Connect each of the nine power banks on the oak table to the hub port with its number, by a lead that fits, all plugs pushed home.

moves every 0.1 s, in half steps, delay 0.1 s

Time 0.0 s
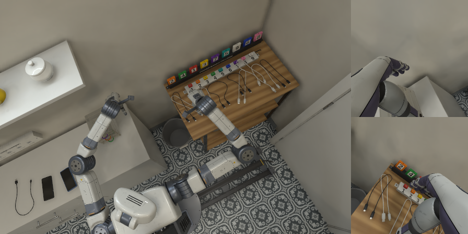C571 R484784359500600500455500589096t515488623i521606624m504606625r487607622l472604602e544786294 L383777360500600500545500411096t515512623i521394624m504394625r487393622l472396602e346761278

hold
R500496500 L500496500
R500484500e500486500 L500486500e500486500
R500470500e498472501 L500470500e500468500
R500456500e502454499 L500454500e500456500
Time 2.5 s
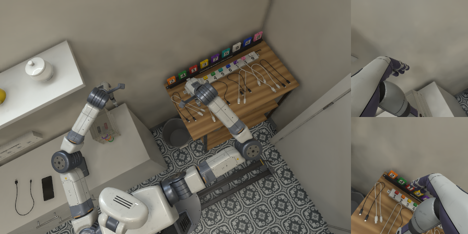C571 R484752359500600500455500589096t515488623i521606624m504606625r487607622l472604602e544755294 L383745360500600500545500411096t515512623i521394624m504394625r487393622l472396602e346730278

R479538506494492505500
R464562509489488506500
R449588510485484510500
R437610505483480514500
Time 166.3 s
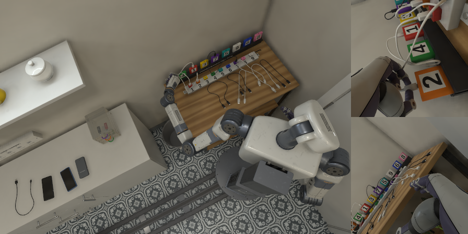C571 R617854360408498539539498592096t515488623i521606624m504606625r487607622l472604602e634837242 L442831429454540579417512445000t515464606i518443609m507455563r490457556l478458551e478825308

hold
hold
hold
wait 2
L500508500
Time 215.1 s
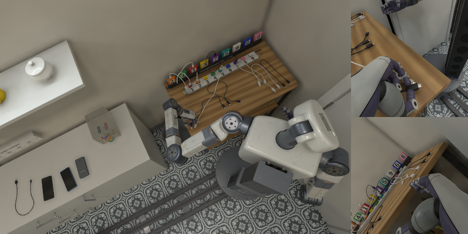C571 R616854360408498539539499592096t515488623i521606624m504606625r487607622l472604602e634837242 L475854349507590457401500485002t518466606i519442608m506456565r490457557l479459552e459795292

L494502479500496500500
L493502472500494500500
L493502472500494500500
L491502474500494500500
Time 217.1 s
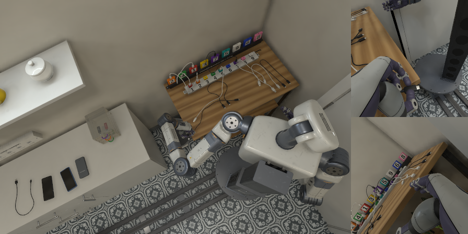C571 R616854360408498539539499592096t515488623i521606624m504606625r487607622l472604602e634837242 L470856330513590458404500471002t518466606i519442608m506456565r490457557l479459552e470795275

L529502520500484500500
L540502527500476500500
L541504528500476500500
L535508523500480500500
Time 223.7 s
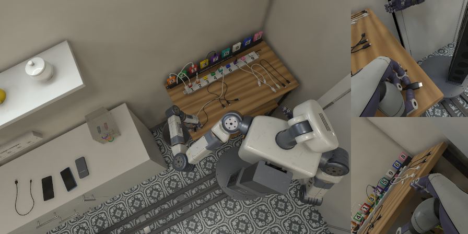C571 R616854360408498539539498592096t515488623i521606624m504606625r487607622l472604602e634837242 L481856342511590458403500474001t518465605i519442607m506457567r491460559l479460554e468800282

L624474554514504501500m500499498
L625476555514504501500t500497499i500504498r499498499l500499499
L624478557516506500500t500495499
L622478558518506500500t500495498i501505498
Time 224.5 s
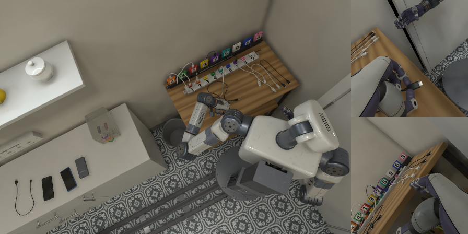C571 R616854360408498539539499592096t515488623i521606624m504606625r487607622l472604602e634837242 L530846366506598480402502482001t518465606i518442608m506455563r490457556l478459551e470815300

L605486585535500502500t501492496i502508496e531550601
L602488587537498504500e541548604
L600488588536496507500e553546604
L596488595538492508500e565544599
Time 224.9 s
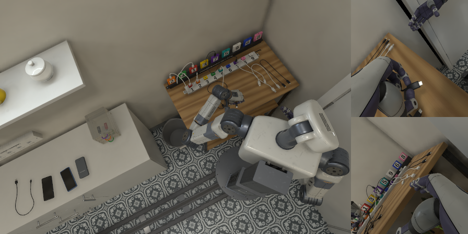C571 R616854360408498539539499592096t515488623i521606624m504606625r487607622l472604602e634837242 L551844383503600503402503483001t518465606i519442608m506455563r490457556l478459551e476825320

L588488601539490510500e573538593
L574488610539488510500e574530584
L560486618543486511500e570522577
L541486626544484513500e561514569
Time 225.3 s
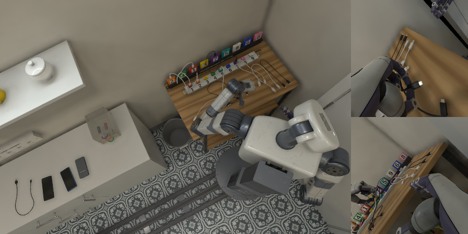C571 R616854360408498539539499592096t515488623i521606624m504606625r487607622l472604602e634837242 L567841404496596528403502477001t518465606i519442608m506455563r490457556l478459551e490833339

L525486629544482516500e552506561
L512486635544482516500e547500555
L506488634542484517500
L503490634544484519500
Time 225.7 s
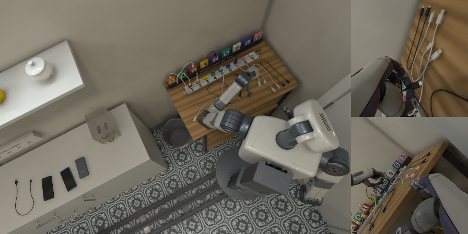C571 R616854360408498539539499592096t515488623i521606624m504606625r487607622l472604602e634837242 L571837430482583553406501466001t518465606i519442608m506455563r490457556l478459551e501834352

L502490635544484519500
L498502628544488519500
L489522620546490519500
L479538597542492517500
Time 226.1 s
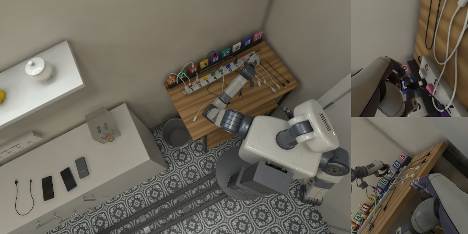C571 R616854360408498539539499592096t515488623i521606624m504606625r487607622l472604602e634837242 L571835456467562571409501458001t518465606i519442608m506455563r490457556l478459551e509833361

L477544570535494515500
L482536541524498511500
L488524517
L494510505504500502500t500494497i500506497
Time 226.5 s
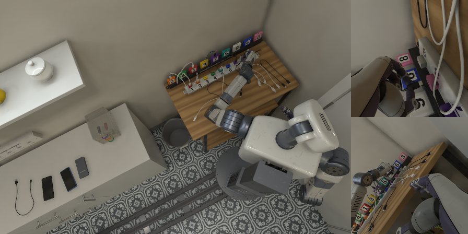C571 R616854360408498539539499592096t515488623i521606624m504606625r487607622l472604602e634837242 L568841469460543581411503455001t518465606i519442608m506455563r490457556l478459551e512834360

Lt500496498i499504498
Lt500497499m500500501l500500501
Lm500501501r500500501
Lm500501502l501500501
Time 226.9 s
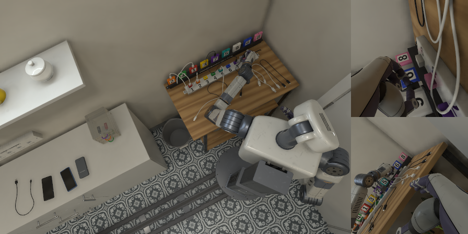C571 R616854360408498539539499592096t515488623i521606624m504606625r487607622l472604602e634837242 L567842470460542581411503455002t518465606i518442608m506455563r490457556l478459551e512834360

Li501503498
hold
hold
hold
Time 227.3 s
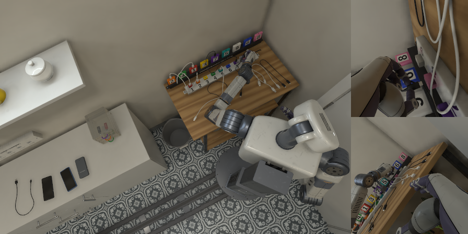C571 R616854360408498539539499592096t515488623i521606624m504606625r487607622l472604602e634837242 L567842470460542581411503455002t518465606i519442608m506456565r490457557l479459552e512835359

hold
hold
hold
L500500500504494502500
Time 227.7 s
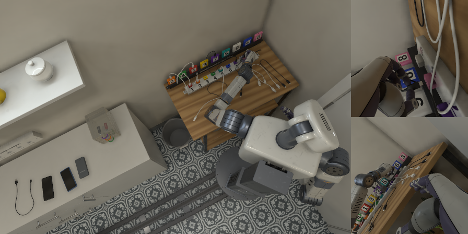C571 R616854360408498539539499592096t515488623i521606624m504606625r487607622l472604602e634837242 L567842470460542581411503455002t518465606i519442608m506456565r490457557l479459552e512835359

L501502502505486503500
L503504500507482505500
L503500500507480505500
L503500500508480504500
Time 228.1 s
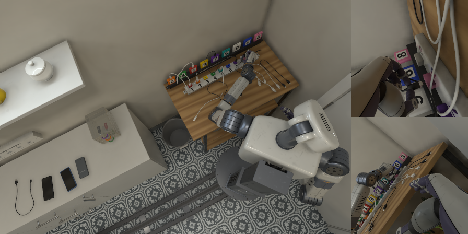C571 R616854360408498539539499592096t515488623i521606624m504606625r487607622l472604602e634837242 L567842470452538579415503447002t518465606i519442608m506456565r490457557l479459552e517836358

L501502502508480504500e539508494
L501504502507482505500e524500504
L501502502508482506500e511496514
L503500500508482504500e511492517
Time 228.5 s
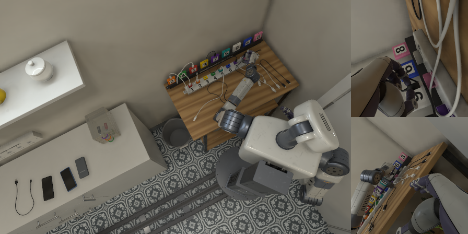C571 R616854360408498539539499592096t515488623i521606624m504606625r487607622l472604602e634837242 L567842470441533574422503437002t518465606i519442608m506456565r490457557l479459552e525838356

L503502500508480504500
L503502500508480504500e518494516
L503502503507482505500e512490524
L497500515505488503500
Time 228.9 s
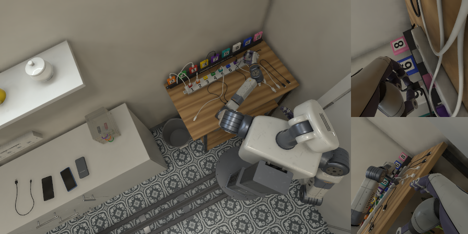C571 R616854360408498539539498592096t515488623i521606624m504606625r487607622l472604602e634837242 L567842469431527567431505427002t518465606i519442608m506456565r490457557l479459552e528837359

L493502529503492503500
L492504535501496502500
L495502532
L499502508
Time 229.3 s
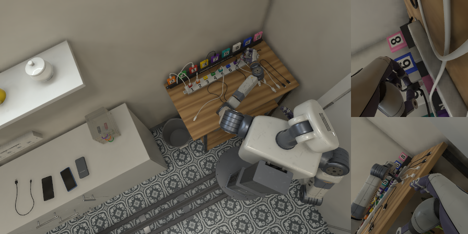C571 R616854360408498539539499592096t515488623i521606624m504606625r487607622l472604602e634837242 L566842475427525564435505424002t518465606i519442608m506456565r490457557l479459552e530834364

L502500483
L505502465
L505500465
L504500476
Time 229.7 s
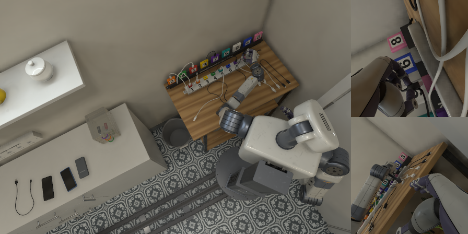C571 R616854360408498539539498592096t515488623i521606624m504606625r487607622l472604602e634837242 L566843471427525564435505424002t518465606i519442608m506456565r490457557l479459552e530835363

hold
hold
hold
hold
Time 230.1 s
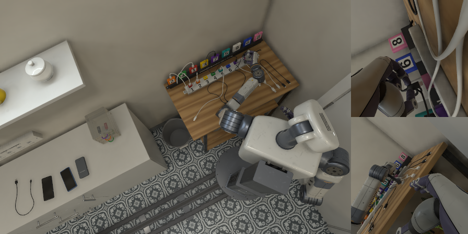C571 R616854360408498539539499592096t515488623i521606624m504606625r487607622l472604602e634837242 L567843470427525564435505424002t518465606i519442608m506456565r490457557l479459552e529836361

hold
hold
hold
hold
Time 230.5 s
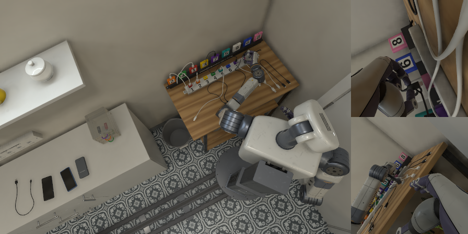C571 R616854360408498539539499592096t515488623i521606624m504606625r487607622l472604602e634837242 L567843470427525564435505424002t518465606i519442608m506456565r490457557l479459552e529836361

hold
hold
Lt501496498i500503499r500501501l500500501
hold
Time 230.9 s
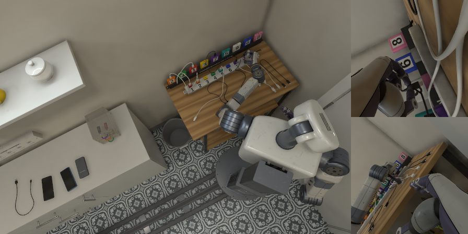C571 R616854360408498539539499592096t515488623i521606624m504606625r487607622l472604602e634837242 L567843470427525564435505424002t518465606i519442608m506456565r490457557l479459552e529836361

hold
hold
hold
hold
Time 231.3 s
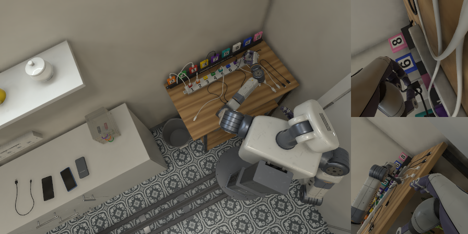C571 R616854360408498539539499592096t515488623i521606624m504606625r487607622l472604602e634837242 L567843470427525564435505424001t518465606i518442608m506456565r490458558l478459553e529836361

hold
hold
hold
hold
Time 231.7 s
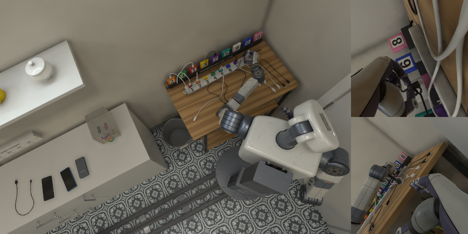C571 R616854360408498539539499592096t515488623i521606624m504606625r487607622l472604602e634837242 L567843470427525564435505424001t518465606i518442608m506456565r490458558l478459553e529836361

hold
hold
L498500501494500502500
L498500504487500503500
L498498507483500504500e501490520
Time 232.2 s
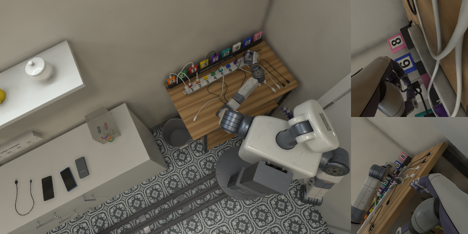C571 R616854360408498539539499592096t515488623i521606624m504606625r487607622l472604602e634837242 L567843470427526563435503424001t518465606i518442608m506456565r490458558l478459553e530836361

L498500507484500505500
L498500504490500503500
hold
hold
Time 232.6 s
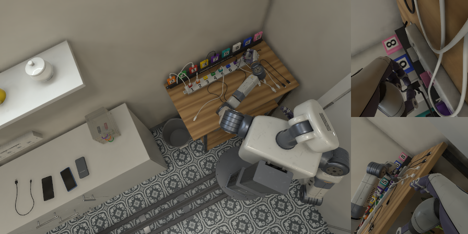C571 R616854360408498539539499592096t515488623i521606624m504606625r487607622l472604602e634837242 L566843471426530561435494424001t518465606i518442608m506456565r490458558l478459553e530834364

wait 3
L500502500
L500506500
L500508500
L500508500
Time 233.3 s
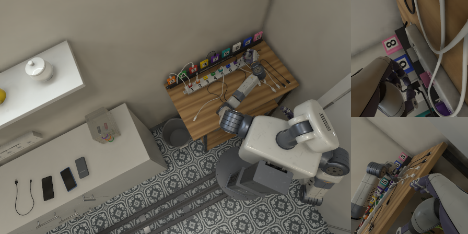C571 R616854360408498539539499592096t515488623i521606624m504606625r487607622l472604602e634837242 L566843470426530561435495424001t518465606i518442608m506456565r490458558l478459553e530834364

Lt500496498i501504498
Lt500495497i501505497r500499499l500500499
Lt500494497i501506497m500500499
Lr500499498
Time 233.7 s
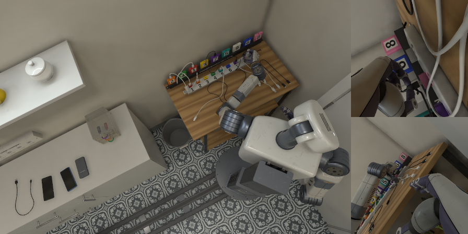C571 R616854360408498539539498592096t515488623i521606624m504606625r487607622l472604602e634837242 L566844470426530561435495424001t518465606i518442608m506456565r490458558l478459553e530834364

Lt501493496i502507496m500499498l500500499
L498502501501498502500t501492496i502508496
L498498501504494502500
L498498501504492502500i501508496
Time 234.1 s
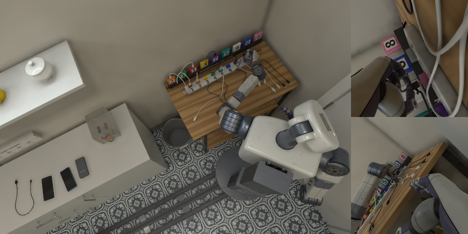C571 R616854360408498539539498592096t515488623i521606624m504606625r487607622l472604602e634837242 L566844471426529560436495424002t518465606i519442608m506455563r490457556l478459551e530834364

hold
Lt500494497i500505497
Lt500496498i500503498
Lm500501501r499500501
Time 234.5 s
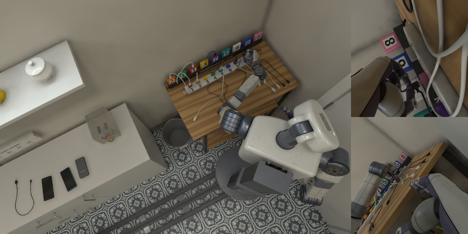C571 R616854360408498539539499592096t515488623i521606624m504606625r487607622l472604602e634837242 L566843471424528559438496422002t518465606i518442608m506455563r490457556l478459551e532834364

Lm500501502l501500501
L502498499
L503498497
hold
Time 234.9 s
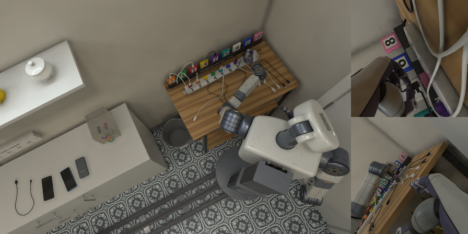C571 R616854360408498539539499592096t515488623i521606624m504606625r487607622l472604602e634837242 L566843471424528559438496422001t518465606i518441608m506456564r489457557l478459552e532834364

hold
hold
L500500500496496498500e496494511
L500502500493494498500e498490517
L498502501495494497500e497490518
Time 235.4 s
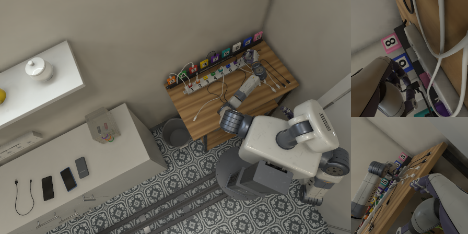C571 R616854360408498539539499592096t515488623i521606624m504606625r487607622l472604602e634837242 L566843470424529558439495421001t518465606i518441608m506456565r489457557l478459552e532834365

L498506501
L500506500e494496508
L500508500
L500506500
